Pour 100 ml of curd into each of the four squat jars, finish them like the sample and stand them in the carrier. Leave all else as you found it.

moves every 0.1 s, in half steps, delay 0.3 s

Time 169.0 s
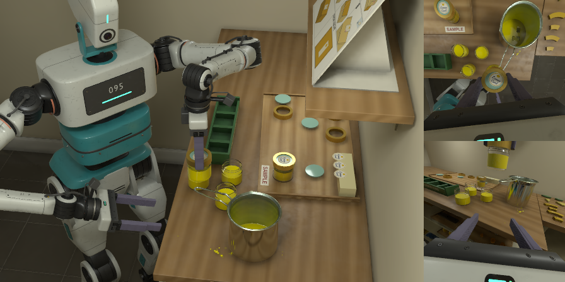C538 R458816560592534519521500402092e328764531 L493774572500600499508499400070e529726636

R491496524 L536528590503476500500
R497500509500500500500 L536530590501476499500
L537530591500476500500
L536528593501476501500
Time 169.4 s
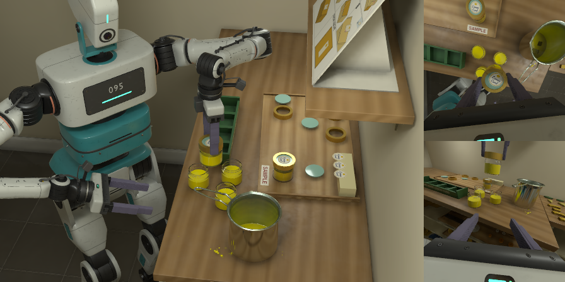C538 R453814570592534518519500402092e327761532 L501779593500600499527499404070e537730657

L534528591503476500500
L536528590503476500500
L536526590501476501500
L536526590500476500500
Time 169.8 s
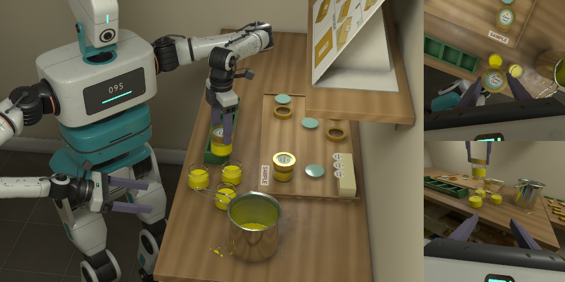C538 R453814570592534518519499402092e327761532 L509786613500600499545499411070e539737680

L536526590501476499500
L536526590503476500500
L536526587501476501500
L534526586500476500500
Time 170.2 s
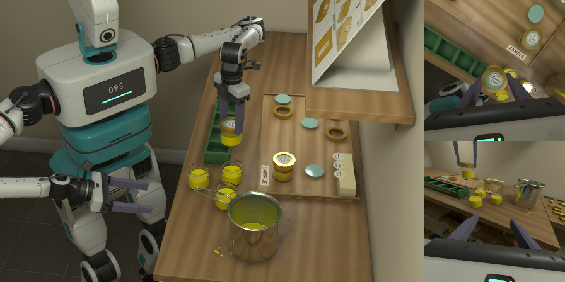C538 R453814570592534518519499402092e327761532 L518793636500600499562499422070e532744705

L528520569501480499500
L518512548501488499500
L510506524501494499500
hold
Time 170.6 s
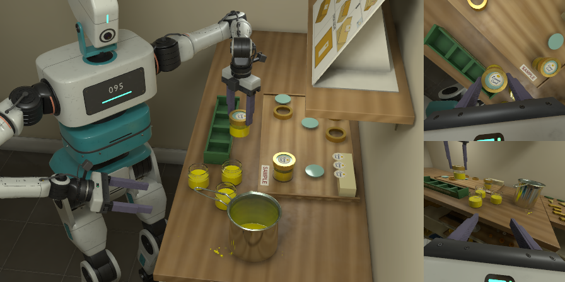C538 R453814571592534518519499402092e327761532 L525798651500600499574499432070e518748724

L500498500
hold
hold
L500498500
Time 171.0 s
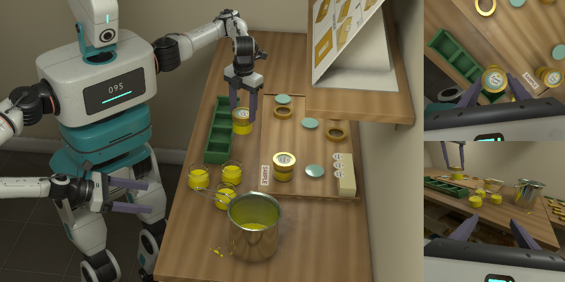C538 R453814570592534518519499402092e327761532 L526799654501600500575499434070e515749727

hold
B500500501
B500500502
B500500503
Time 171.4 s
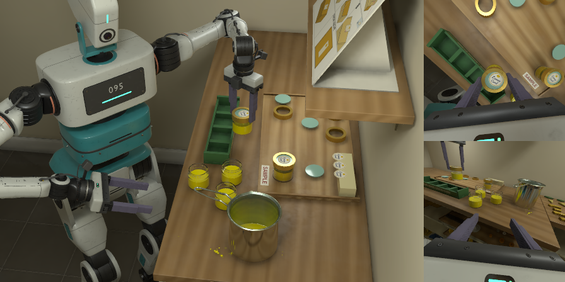C538 R453814570592534518519499402092e327761532 L526799654501600500575499434070e515749727

B500500503
B500500504
B500500505
B500500505
